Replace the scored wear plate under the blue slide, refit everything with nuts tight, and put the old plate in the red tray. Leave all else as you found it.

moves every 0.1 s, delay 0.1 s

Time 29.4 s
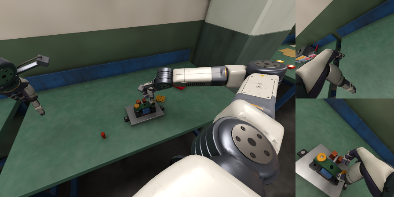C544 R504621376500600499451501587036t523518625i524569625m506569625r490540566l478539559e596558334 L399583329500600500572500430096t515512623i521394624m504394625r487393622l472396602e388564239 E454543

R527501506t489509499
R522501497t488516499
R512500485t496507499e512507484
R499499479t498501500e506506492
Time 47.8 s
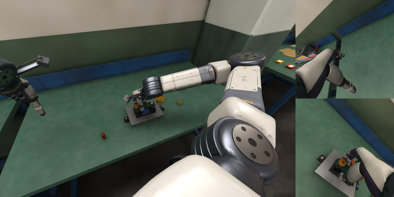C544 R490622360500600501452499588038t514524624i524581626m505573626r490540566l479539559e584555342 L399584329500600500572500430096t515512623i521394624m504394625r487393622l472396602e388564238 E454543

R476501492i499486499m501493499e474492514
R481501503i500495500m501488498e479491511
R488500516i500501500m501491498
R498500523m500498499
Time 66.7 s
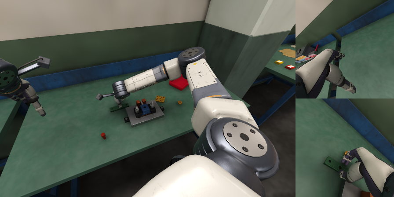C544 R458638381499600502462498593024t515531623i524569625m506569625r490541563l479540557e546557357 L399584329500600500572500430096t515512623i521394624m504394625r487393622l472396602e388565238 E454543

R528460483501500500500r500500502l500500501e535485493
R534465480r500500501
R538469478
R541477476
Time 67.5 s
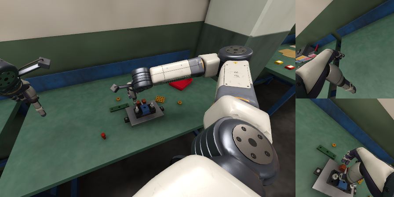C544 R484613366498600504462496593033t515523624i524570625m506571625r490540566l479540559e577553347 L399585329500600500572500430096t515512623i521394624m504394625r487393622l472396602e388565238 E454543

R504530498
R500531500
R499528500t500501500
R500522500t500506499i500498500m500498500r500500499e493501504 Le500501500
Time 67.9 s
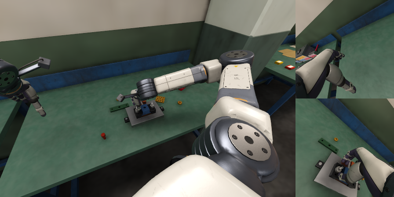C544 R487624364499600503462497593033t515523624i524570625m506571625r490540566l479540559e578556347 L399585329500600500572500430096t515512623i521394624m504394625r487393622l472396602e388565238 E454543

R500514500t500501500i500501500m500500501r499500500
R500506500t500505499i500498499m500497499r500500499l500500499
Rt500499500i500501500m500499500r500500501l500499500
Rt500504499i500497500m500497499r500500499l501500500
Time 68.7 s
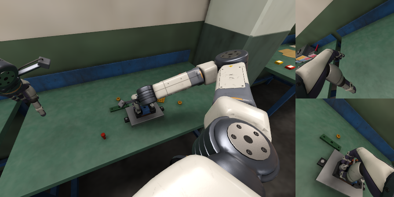C544 R487631363499600503462497593019t516532623i523566625m506565624r490540563l479540557e576556348 L399585329500600500572500430096t515512623i521394624m504394625r487393622l472396602e388565238 E454543

Ri500495499l500500498
Rt500509498r500500497l500500498
Rt500510497i500495499m500496499r500501497l500501498
Rl500501498
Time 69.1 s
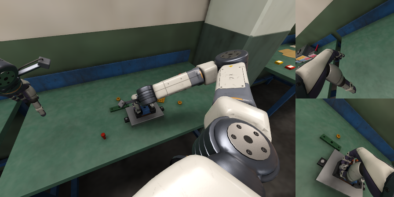C544 R487631363499600503462497593016t516533623i523563624m506563624r490540560l479540555e576556348 L399585329500600500572500430096t515512623i521394624m504394625r487393622l472396602e388565238 E454543

Rt501511497i499495499m499495499r500501497l500501498
Rl500501498
Rr500501498
hold
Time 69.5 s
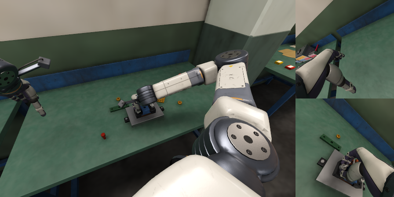C544 R487631363499600503462497593015t515533623i523563625m506562624r490541557l478541552e576556348 L399585329500600500572500430096t515512623i521394624m504394625r487393622l472396602e388565238 E454543

R500494501
R500486501r499502499
R500476500
R500469500
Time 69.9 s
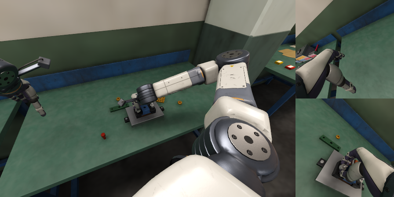C544 R487628363499600503462497593015t516532624i523563625m506562624r490542556l478542551e577556347 L399585329500600500572500430096t515512623i521394624m504394625r487393622l472396602e388565238 E454543

R498468498
R496470493
R489481482t501512496i499494498m500495498
R482495470e475490513
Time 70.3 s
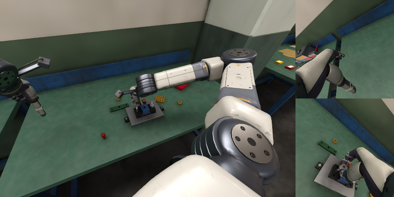C544 R486616362498600503463496593015t516533623i523563625m506562625r489543556l478542551e579554346 L399585329500600500572500430096t515512623i521394624m504394625r487393622l472396602e388565238 E454543

R478511462
R476521459
R477530460
R479534462e445511514
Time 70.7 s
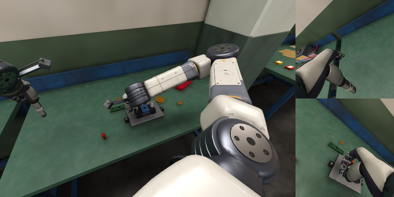C544 R478619348499600503462496593015t516533623i523563625m506562625r489543556l478542551e565552353 L399585329500600500572500430096t515512623i521394624m504394625r487393622l472396602e388565238 E454543

R482539467e446516510
R485541473e453522505 Le500501500
R490538482e466523501
R495532491e481518500
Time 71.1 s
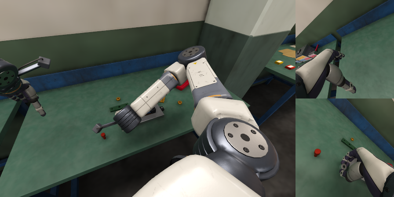C544 R470633334499600503462496593015t516533623i523563625m506562625r489543556l478542551e543558357 L399584329500600500572500430096t515512623i521394624m504394625r487393622l472396602e388565238 E454543

R499521498
R501513500
R500506500t500511497
hold
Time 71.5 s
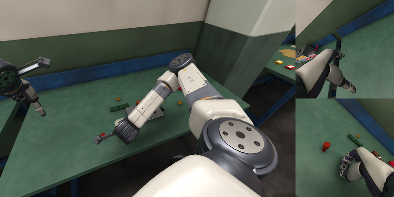C544 R469644332499600503462497593015t516533623i523563625m506562625r489543556l478542551e538564357 L399585329500600500572500430096t515512623i521394624m504394625r487393622l472396602e388565238 E454543

hold
hold
hold
Rt500507498i500496499m500497499
Rt500501500i500499500m500499500
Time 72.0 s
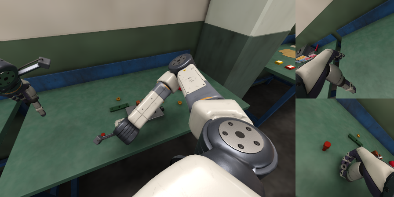C544 R469644332499600503462497593015t515533624i523563625m506562624r489543556l478542551e538564357 L399585329500600500572500430096t515512623i521394624m504394625r487393622l472396602e388565238 E454543

Rt500498500i500502500m500502500
Rt500496500i500504500m500504500
Rt500496500i500504500m500504500
Ri500503500m500503500
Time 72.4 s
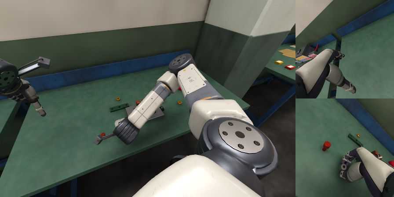C544 R469644332499600503462497593020t515530624i524566625m506565625r489543556l478542551e538564357 L399585329500600500572500430096t515512623i521394624m504394625r487393622l472396602e388565238 E454543

Ri499500500
Rt500498500i500499500
R500498500t500487500i500507500m500509500r500498502l500499502
R500490500t500474500i501518500m500519500r500499504l501498503
R501479501501500499500t500478500r500498507l501498506
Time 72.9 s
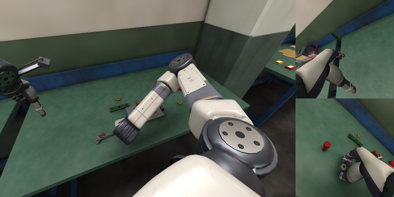C544 R469643332499600503462497593033t515523624i523571625m506571625r490542557l478541552e538564357 L399585329500600500572500430096t515512623i521394624m504394625r487393622l472396602e388565238 E454543

R503466505501500498500t500489500i500512500l500500504e508481500
R506458511502500497500m501504500r500500504l500500503e516474501
R510456520502500495500r500500502l500500502e524472498
R516461528503500494500r500500502e532476496
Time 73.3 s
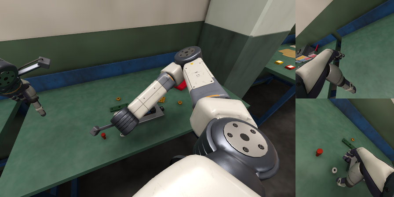C544 R470631334501600505462496593064t515507624i524586625m506586625r490541563l478540557e542557357 L399585329500600500572500430096t515512623i521394624m504394625r487393622l472396602e388565238 E454543

R519465534503500494500e537482493
R520470538503501494500r500500502l501500501e539487492
R522476541503501494500e538493490
R522484540503500495500r500499501e534498489
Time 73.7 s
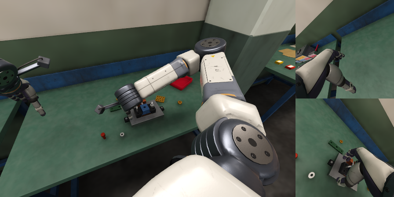C544 R479614350510599509463495593064t515507624i524586625m507586625r490541565l478540559e556548355 L399584329500600500572500430096t515512623i521394624m504394625r487393622l472396602e388564238 E454543

R519496535502500496500l500499501
R514509526502500496500
R507521515502500497500
R503529506
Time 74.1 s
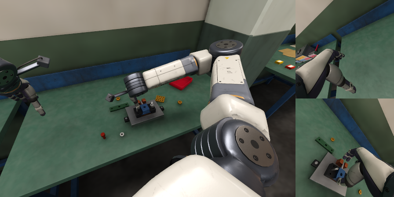C544 R486614363516598512462495592064t515507624i524586625m507586625r490540566l478539560e568549351 L399584329500600500572500430096t515512623i521394624m504394625r487393622l472396602e388565238 E454543

R501532501
R500531500
R500531499e489506504
R500528500t500504500i500498500m500499500
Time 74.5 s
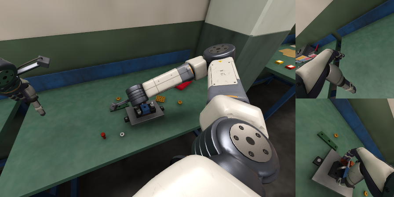C544 R487627364517598512462495592064t515507624i524586625m507586625r490540566l478539560e566553352 L399584329500600500572500430096t515512623i521394624m504394625r487393622l472396602e388565238 E454543

R500521500t500512500i500494500m500495500r500500499l501501499
R500514500t500505500i500498500m500499500r501500500l501500500
R500506499t500499500i500499500m500498500
R500502500r500500501
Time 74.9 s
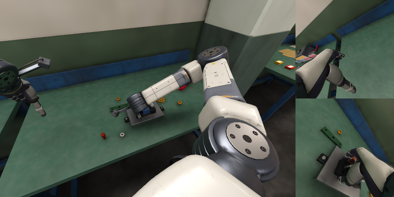C544 R487636364517598512462495592055t515513624i524583625m507584625r490540566l479539559e563556353 L399585329500600500572500430096t515512623i521394624m504394625r487393622l472396602e388565238 E454543

hold
Rt500505500i500495500m500495500
hold
R499500501i500495500m500495500
Rt500504500i500499500m500499500
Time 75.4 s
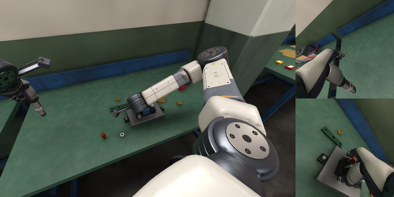C544 R487636364517598513462495592054t515513624i524581625m507581625r490540566l479539560e563556353 L399585329500600500572500430096t515512623i521394624m504394625r487393622l472396602e388565238 E454543

Rt501517498i499493500m500494499r500500498l500501498
R500500500t502529494i499488498m499489497r500500497l500500497
Rt502533493i499485498m499486497l501500497
Rt503533492i499483497m499484496r500500497l501500497
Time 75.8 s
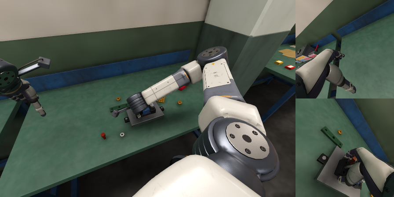C544 R487636364517598512462495592051t515514624i523580625m507580625r490540565l479539558e562556353 L399585329500600500572500430096t515512623i521394624m504394625r487393622l472396602e388565238 E454543

Rr500500497
Rl500500498
Rr500500497l500500498
hold
Rr500501497l500501498
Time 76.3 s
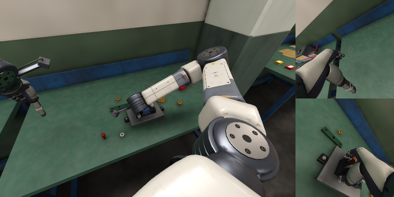C544 R487636364517598512462495592050t515515624i524579625m506580625r490540560l479539554e562556353 L399585329500600500572500430096t515512623i521394624m504394625r487393622l472396602e388565238 E454543

R500499500
R500494500
R500487500r500501498l500501498
R499476500
R499468500
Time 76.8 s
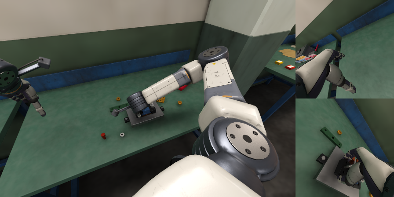C544 R487634364517598512462495592050t516514624i524579625m506579625r490541558l479540552e563555353 L399585329500600500572500430096t515512623i521394624m504394625r487393622l472396602e388565238 E454543

R500466500r499501499l500501499
R500465500e506488496
R497466499
R494469498
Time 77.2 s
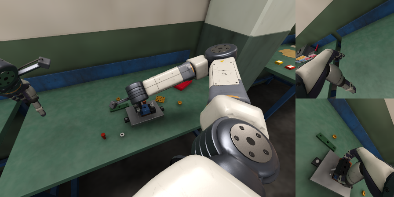C544 R487621364517598512462495592050t516514624i524579625m506579625r490542556l478542551e567551352 L399585329500600500572500430096t515512623i521394624m504394625r487393622l472396602e388565238 E454543

R483480493
R470492488
R460506484t501533491m500485496r500501500
R457517483e440498510
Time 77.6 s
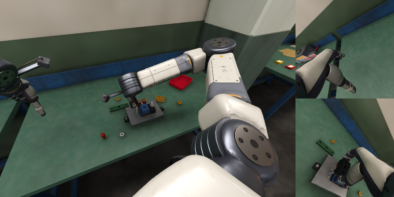C544 R480612361517598512462495592050t516514624i524579625m506579625r490542556l478542551e560548353 L399584329500600500572500430096t515512623i521394624m504394625r487393622l472396602e388565238 E454543

R459528483
R464534484
R473540488
R481542492e467521499
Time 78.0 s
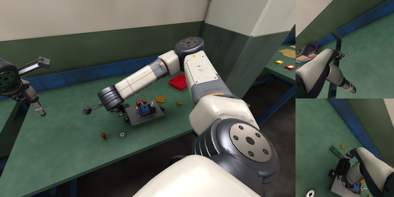C544 R464623355517598512462495592050t515515624i524579625m507580625r490543556l478542551e538550357 L399585329500600500572500430096t515512623i521394624m504394625r487393622l472396602e388565238 E454543

R490538495e477518499
R496529498e487515498
R499518499e494509499
R501511499
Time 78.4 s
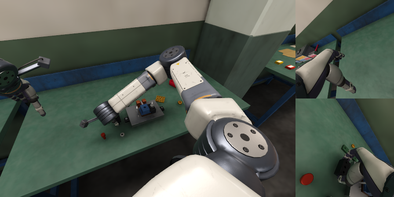C544 R458639352517598512462495592050t515515624i524579625m507580625r490543556l478542551e527557356 L399584329500600500572500430096t515512623i521394624m504394625r487393622l472396602e388565238 E454543

R500504500
hold
hold
R501501500t502528494i499486498m500486497
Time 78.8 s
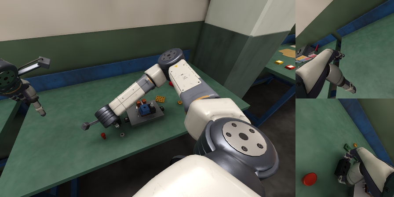C544 R458642352517598512462495592050t514515624i524579625m507580625r490543556l478542551e526559357 L399585329500600500572500430096t515512623i521394624m504394625r487393622l472396602e388565238 E454543

Rt501512499i499494500m500494499
Rt500499500i500501500m500501500
Rt500497500i500503500m500503500
Rt500496500i500505500m500504500
R500501500t500493500i500507500m500506500r500500503l500499503
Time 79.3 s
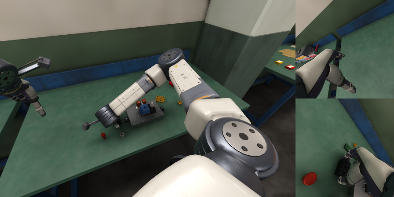C544 R458642352517598512462495592055t514512624i524582625m507582625r490543556l478542551e527559357 L399585329500600500572500430096t515512623i521394624m504394625r487393622l472396602e388565238 E454543

Rt501495500i500504500m499504500r500499504
Rt501498500i499500500m499500500r500498507l501498506
R500499500i500498500l501499504
R500492500t500501500r500500503l500500503
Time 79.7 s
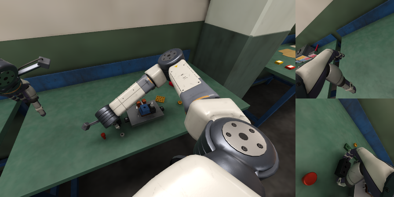C544 R458642352517598512462495592064t515507624i524586625m506586625r490541561l478540555e527559357 L399585329500600500572500430096t515512623i521394624m504394625r487393622l472396602e388565238 E454543

R500483500t500504500i500497500m500497500r500499504l501499504
R502472501t500512500i500488500m500488500
R505463502500500501500t500512500i500488500m500488500l501499502
R517459507499500503500t500511500i500489500m500489500e534479501
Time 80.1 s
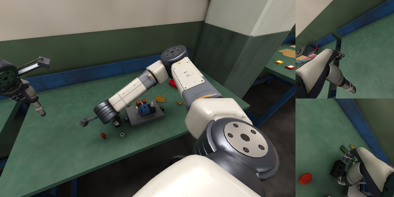C544 R459634352517598513462495592050t515514624i524579626m506578625r490540566l479539560e529556357 L399585329500600500572500430096t515512623i521394624m504394625r487393622l472396602e388565238 E454543

R531460512498500504500t500502500i500499500m500499500e552480499
R542467517497500504500i500498500m500498500e567486495
R547473519497500504500t500499500i500498500
R550478520497500504500t500506499i500495499m500495499r500501498l500500499
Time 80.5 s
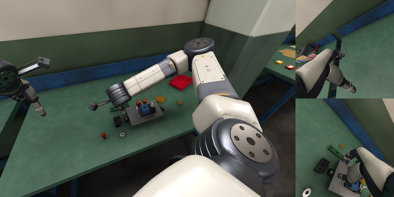C544 R469620357512599510462495593039t515519624i524573626m506573625r490540566l479539560e548549356 L399585329500600500572500430096t515512623i521394624m504394625r487393622l472396602e388565238 E454543

R550482520498500505500t500501500i500499500m500499500r500501500l500501500
R551487521498500505500t500507499i500497499m500497499r500500499l500500499
R553491521498500505500t500500501i500501500m500501500r500500501l500500501
R550500520498500504500
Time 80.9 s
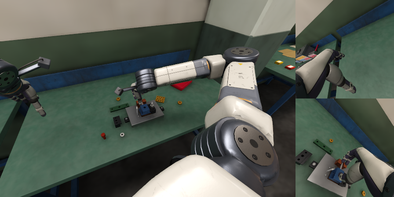C544 R492612366504600506463496593031t515523624i524569625m506569625r490540565l479539559e579553346 L399585329500600500572500430096t515512623i521394624m504394625r487393622l472396602e388565238 E454543

R544509518498500504500
R530519512498500503500
R515527506
R505532502e501504497
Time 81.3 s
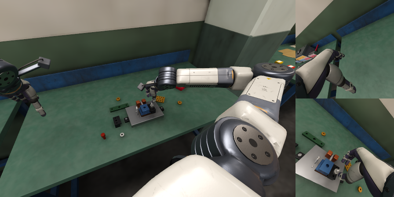C544 R508617372499600503462496593033t515522625i524570625m506570625r490540566l478539560e598559331 L399585329500600500572500430096t515512623i521394624m504394625r487393622l472396602e388565238 E454543

R501533501500500500500t500505499i500498500m500497500
R499526500i500496500m500496500
R500520500
R500511500t500504499i499500500m501500500r500500499l500500499
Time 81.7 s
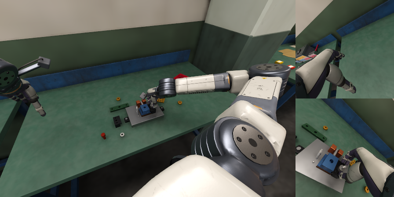C544 R508629372499600503462496593026t515526624i524568625m506567625r490540566l478539560e598560331 L399585329500600500572500430096t515512623i521394624m504394625r487393622l472396602e388565238 E454543

Rt500501500i500499500m500499500r500499500
Rt500503500r500500499
Rt501507498i500496499m500496499r500500497l501500498
Rt501511497i499495499m500495498l501501497
Rt501512497i499494499m500494498r500500497
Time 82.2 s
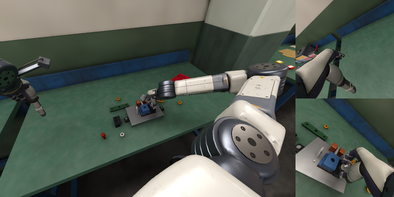C544 R508630372499600503462496593021t515529624i524566625m506566625r490540565l478539559e597560332 L399585329500600500572500430096t515512623i521394624m504394625r487393622l472396602e388565238 E454543

Rr500500497l501501498
Rr500500497l500500498
Rt501510497i500495498m500496499l500500498
Ri500494499m500495499r500500497l500500498
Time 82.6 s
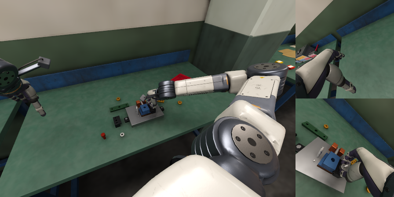C544 R508631372499600503462496593016t515533623i523564625m506563624r490540561l479540555e597560332 L399585329500600500572500430096t515512623i521394624m504394625r487393622l472396602e388565238 E454543

Rl500501498
Ri499495499r500501497l500501498
Rt501511497l500501498
R500498501l500501498
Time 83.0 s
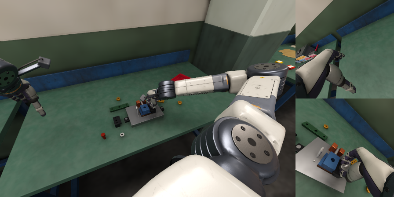C544 R508630372499600504462496593015t515532623i524563625m506562624r490541558l478541553e597560332 L399585329500600500572500430096t515512623i521394624m504394625r487393622l472396602e388565238 E454543

R500491500
R500482500r500501499
R500473500
R500469502
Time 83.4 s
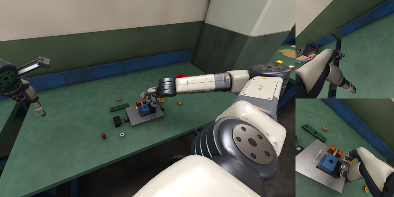C544 R508625372499600504462496593015t516532623i523563625m506562624r490541556l478542551e598560331 L399585329500600500572500430096t515512623i521394624m504394625r487393622l472396602e388565238 E454543

R499469505r499502499
R497474514
R495485529
R493497542
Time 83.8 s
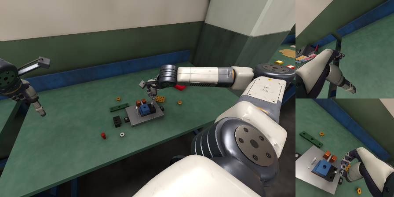C544 R508614376499600504462496593015t516533623i523563625m506562624r490543556l478542551e599560330 L399585329500600500572500430096t515512623i521394624m504394625r487393622l472396602e388565238 E454543

R492509549
R492516550
R492521550
R493525547
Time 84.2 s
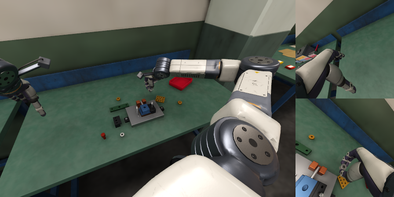C544 R505618396499600503462497593015t516533623i523563625m506562624r490543556l478542551e591557337 L399585329500600500572500430096t515512623i521394624m504394625r487393622l472396602e388565238 E454543

R493530545e469495520
R493533542e467496519
R494536537e468500518
R496538529e470504515
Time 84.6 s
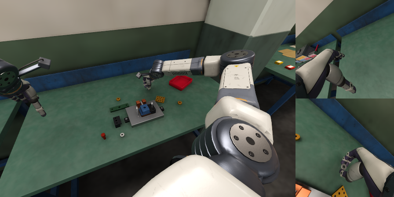C544 R502629412499600503462497593015t516533623i523563625m506562624r490543556l478542551e579555346 L399585329500600500572500430096t515512623i521394624m504394625r487393622l472396602e388565238 E454543

R498534516
R500526506
R501517501i499494498
R501509500
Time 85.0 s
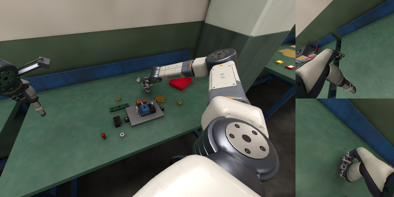C544 R501642420499600503462497593015t516533623i523563625m506562624r490543556l478542551e570557351 L399585329500600500572500430096t515512623i521394624m504394625r487393622l472396602e388565238 E454543

R500504500
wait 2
Rt500510498i499495499
Rt500504499i500498499m500498499
Rt500499500i500501500m500501500
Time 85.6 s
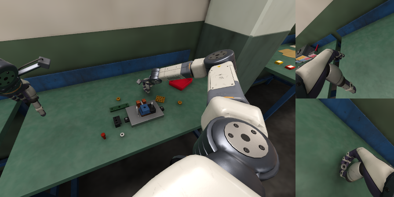C544 R501644421499600504462496593015t516533624i523563625m506562624r490543556l478542551e569558351 L399585329500600500572500430096t515512623i521394624m504394625r487393622l472396602e388565238 E454543

Rt500497500i500503500m500503500
Rt500496500i500504500m500504500
Rt500496500
Ri500501500
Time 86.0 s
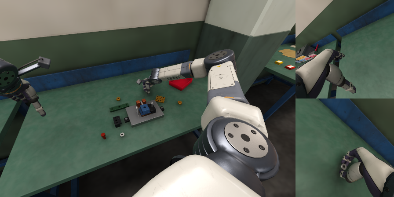C544 R501644420499600503462496593021t516531623i524567625m506566625r490543556l478542551e569558351 L399585329500600500572500430096t515512623i521394624m504394625r487393622l472396602e388565238 E454543

Rt500497500
R500500500t500494500i500502500m500503500r500499501l500500501
R500494500t500479501i500515501m500516501r500498504l500498504
R500486500t500473500i500518500m500518500r500499503l500499503
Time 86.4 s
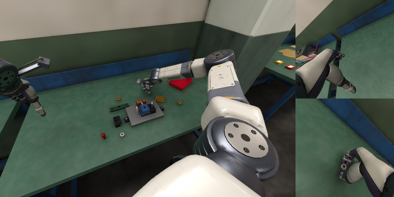C544 R501644420499600503462497593027t515526623i524568625m507569625r490543556l478542551e569558351 L399585329500600500572500430096t515512623i521394624m504394625r487393622l472396602e388565238 E454543

R500474496t500482500i500515500m500515500r500498506l501498505
R501464491t500494500r500500504l501500503
R503460481t499502500r500500504l500500503
R505462470r500500503l500500502
